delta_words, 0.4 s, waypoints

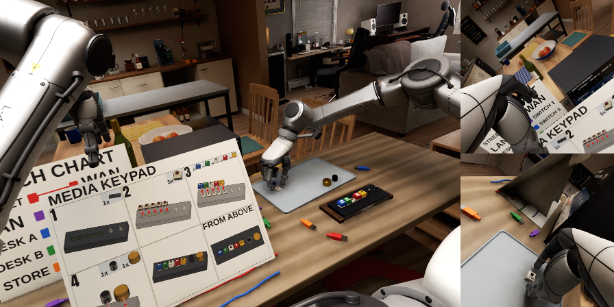R 93 488 746, 0 100 0, -86 0 -51, 14, tips 15 29 134, 16 73 136, 7 46 80, -11 43 71. L -277 183 475, 0 100 0, 35 0 -94, 104, tips 9 10 133, 25 -112 135, 7 -113 135, -11 -113 131. Base. Camera 516, -5 43 90, 99 13 0

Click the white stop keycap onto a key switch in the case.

R down 8 tipaway 0 close 11t500507500i500491500m500500500r500500500 L right 0 tipaway 0 B500501500
